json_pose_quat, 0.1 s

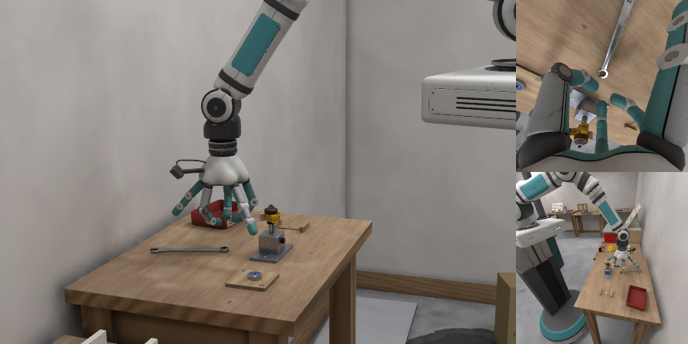R 587 263 66, 0 0 -100, -3 -100 0, 27, tips 0 -21 133, 112 -36 130, 12 17 132, -13 17 132, -112 -36 130. Base. Camera -380 1311 498, 62 -75 -22, -77 -64 -2
{"arm": {"position": [0.587, 0.263, 0.066], "rotation": [0.001, -1.000, 0.013, -0.002], "gripper": 0.027, "thumb": [0.000, -0.021, 0.133], "index": [0.112, -0.036, 0.130], "middle": [0.012, 0.017, 0.132], "ring": [-0.013, 0.017, 0.132], "little": [-0.112, -0.036, 0.130]}, "base": [0.000, 0.000, 0.000]}

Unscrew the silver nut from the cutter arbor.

{"arm": {"position": [0.572, 0.255, 0.109], "rotation": [-0.001, -0.999, 0.040, 0.002], "index": [0.113, -0.037, 0.129], "middle": [0.012, 0.018, 0.132], "little": [-0.112, -0.037, 0.130]}}
